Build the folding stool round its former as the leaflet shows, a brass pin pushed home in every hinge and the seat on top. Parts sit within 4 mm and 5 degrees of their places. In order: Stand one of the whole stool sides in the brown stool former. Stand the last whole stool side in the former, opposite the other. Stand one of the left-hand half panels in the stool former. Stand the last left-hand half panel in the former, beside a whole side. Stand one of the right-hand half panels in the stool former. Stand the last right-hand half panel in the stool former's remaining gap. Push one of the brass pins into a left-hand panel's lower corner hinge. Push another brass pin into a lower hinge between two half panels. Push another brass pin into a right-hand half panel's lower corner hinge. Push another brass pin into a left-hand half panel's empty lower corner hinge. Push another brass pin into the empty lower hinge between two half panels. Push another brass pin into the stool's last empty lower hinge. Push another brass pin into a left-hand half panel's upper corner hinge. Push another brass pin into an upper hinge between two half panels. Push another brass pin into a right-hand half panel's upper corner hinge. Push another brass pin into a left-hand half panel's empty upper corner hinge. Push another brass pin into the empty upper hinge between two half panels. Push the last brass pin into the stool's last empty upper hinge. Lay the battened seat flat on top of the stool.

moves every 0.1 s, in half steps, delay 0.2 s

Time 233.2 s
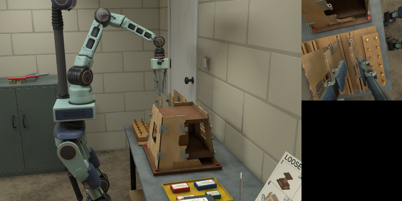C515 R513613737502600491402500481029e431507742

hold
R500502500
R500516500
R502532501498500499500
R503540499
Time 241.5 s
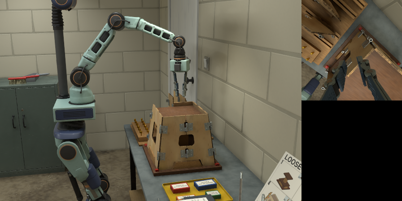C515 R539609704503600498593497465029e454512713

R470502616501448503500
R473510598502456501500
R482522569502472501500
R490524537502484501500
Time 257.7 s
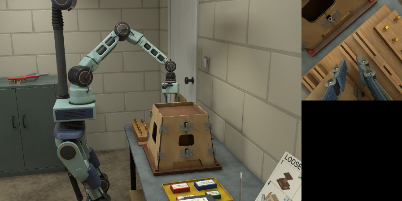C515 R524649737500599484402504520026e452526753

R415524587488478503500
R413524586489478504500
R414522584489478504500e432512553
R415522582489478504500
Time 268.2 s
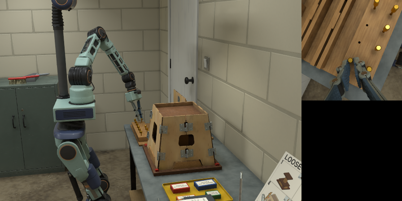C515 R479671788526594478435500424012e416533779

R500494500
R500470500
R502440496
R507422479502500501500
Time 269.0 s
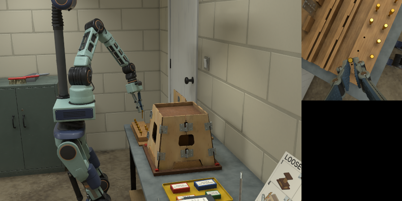C515 R482654782526595481437501423011e415521769

R518482378503498512500
R514488377503498512500
R514488377504496511500
R514486377503498508500
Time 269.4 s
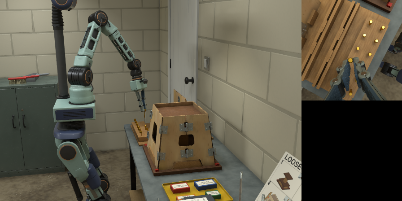C515 R487647753516597484439498421011e426508747

R514486377504498506500
R515486375504498506500
R514486377502498505500
R512490376502498501500
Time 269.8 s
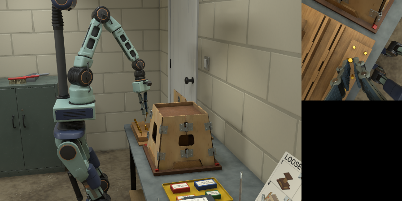C515 R490644729512599488440498420011e430503734

R510494381502498496500
R512506405501498494500
R513516433498498495500
R510514467
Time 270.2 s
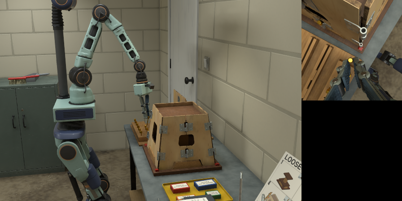C515 R493642701513599492442501419011e434501717

R504504491499500497500
R500500500
hold
hold
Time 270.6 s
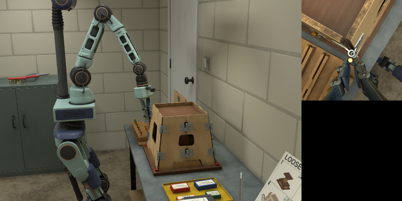C515 R494644697515598491442501418011e436502715

R500504491499500502500
R498506484497500503500
R498506484
R499504488497502501500
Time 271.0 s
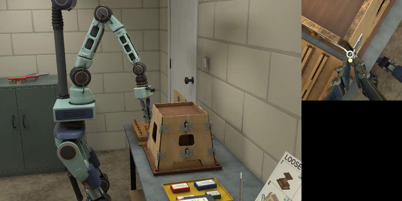C515 R494645696514599490442500418011e437502715

R499506493
R498508499
R497510501
R497508501
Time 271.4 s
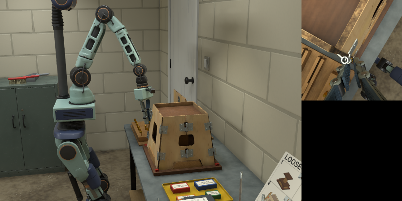C515 R494646693513598489442498419011e439503715

R499506502
hold
R500500500
hold
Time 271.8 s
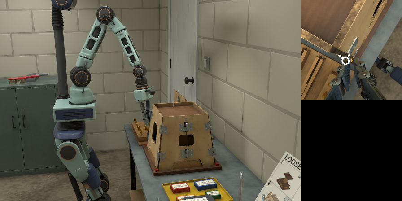C515 R493648694513598488441498419011e440503716

R500500500
R499506502
R497514501
R497516501
R497512503
R497512503
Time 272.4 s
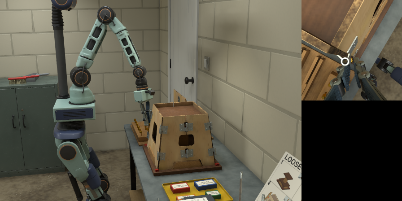C515 R493649694513598488441498419011e441504716

R497514501
hold
hold
R500500500
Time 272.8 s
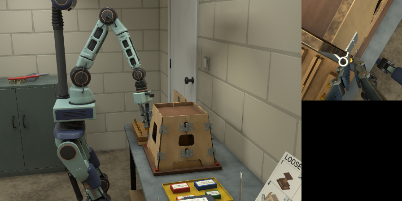C515 R493652694513598488442498419011e444505716

hold
R500502500
R499510502
R497520503
R497522503
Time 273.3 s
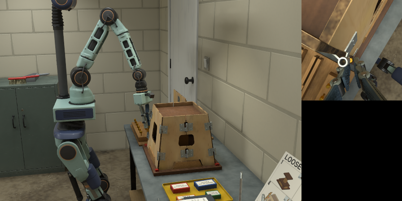C515 R493653694513598489442498419011e444506716

R497518501
R497514501
R497510501500500500510
R499506502500500500509
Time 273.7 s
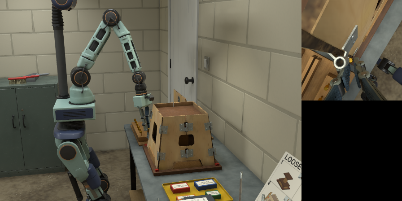C515 R492657695513598488441498419011e448508716

hold
hold
hold
hold
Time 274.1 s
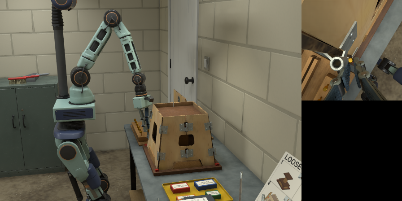C515 R492658695513598488441498419011e449508716

hold
hold
R499494502
R491472509500502504500
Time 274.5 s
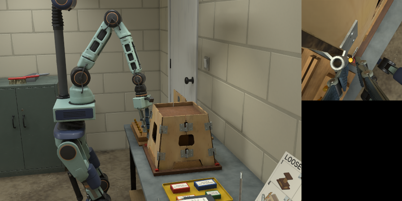C515 R492658695513598489441498419020e449509716

R486450522501508512500
R491446544498522523503
R502460564495538531508
R508496585486550511500
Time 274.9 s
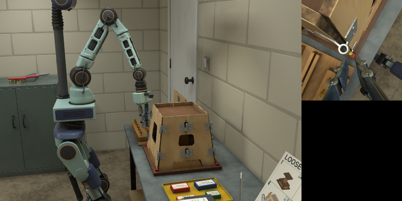C515 R490650700504599488436493424022e442506721

R508528594476558485500
R509548596473560468500
R513556587477554463500
R509558557486536474500
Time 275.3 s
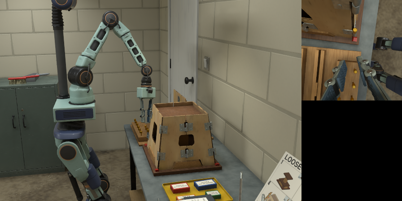C515 R491652717499597477413488452028e442511738

R505552528496518485503
R502534510501508494500
hold
hold
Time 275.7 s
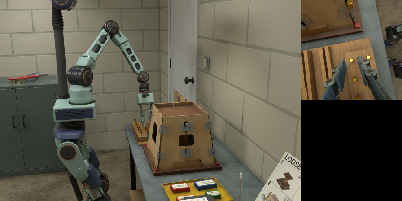C515 R493664728508594467403500475031e439525763

hold
hold
hold
R500514500
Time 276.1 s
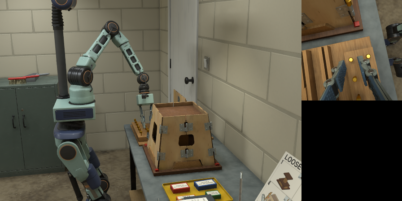C515 R493664728508594467403500475031e439525763

R502526501498500499500
R503532499
R502528501498500499469
R502518501
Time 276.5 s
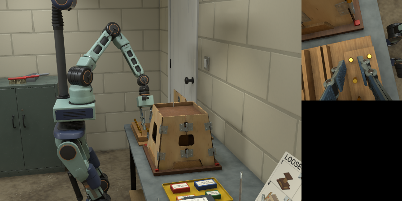C515 R493669728509594466403500475031e441529765

hold
hold
hold
hold
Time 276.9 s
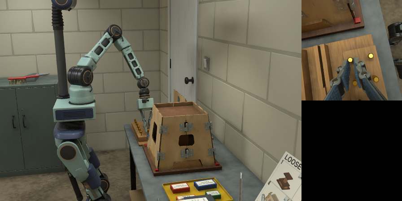C515 R493671728509594466403500475012e442531766

R500494500
R500468500
R501436498501496503500
R502406495501476512500
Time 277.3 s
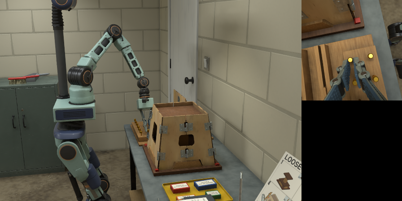C515 R493668728509594466403500475011e441529765

R508394488504454521500
R510396483507438529500
R509410480507426534500
R504424477507422534500
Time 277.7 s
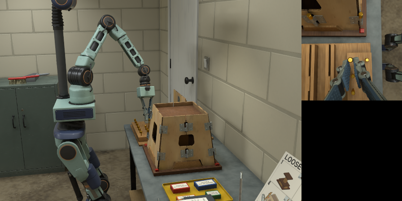C515 R495647726506596472416489447011e434512749

R499430478509422533500
R495432476513420530500
R495432476514420528500
R495430476515418524500
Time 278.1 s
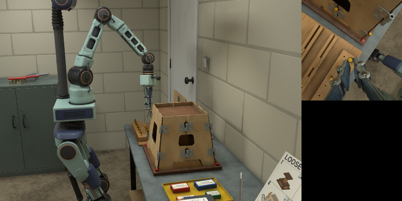C515 R495632722498598479457480412011e432504734

R496430479516418523500
R497430477519418522500
R497432477520420520500
R488428477519418511500
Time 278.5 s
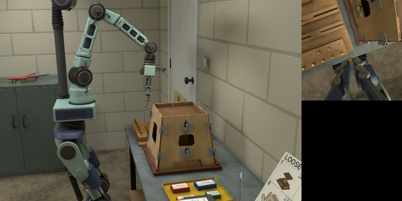C515 R494617716492599487519489403011e427499720

R477426479520422500500
R467432481518436489500
R465446484513452482500
R477470492506474487500
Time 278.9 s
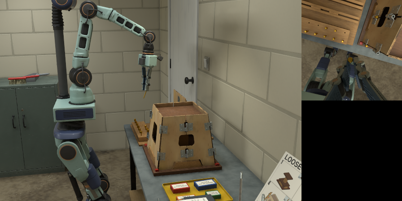C515 R490599711494600498574503433011e413495708

R492492499502492496500
R504502502
hold
hold
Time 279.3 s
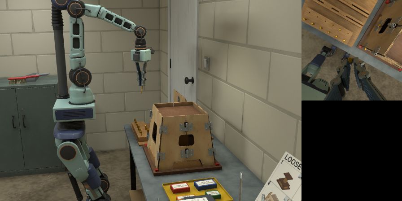C515 R487596710500600500582500442011e404494704

hold
hold
Re502500490
hold
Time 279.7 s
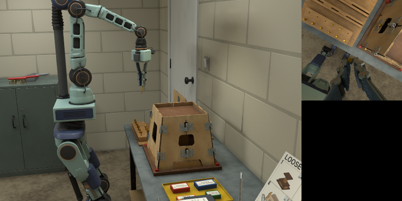C515 R487595710500600500581500442011e404494704

hold
Re502500490
hold
hold
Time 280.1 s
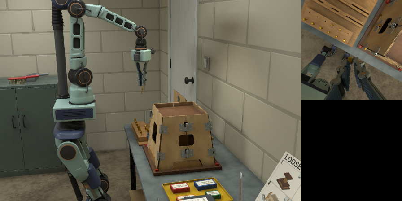C515 R487595710500600500581500442011e404494702

hold
hold
hold
B500497500
B500493500
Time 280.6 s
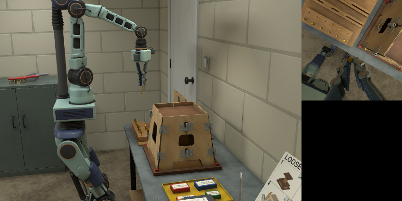C515 R487595710500600500581500442011e405494702

B500489500
B500486500
B500482500
B500479500
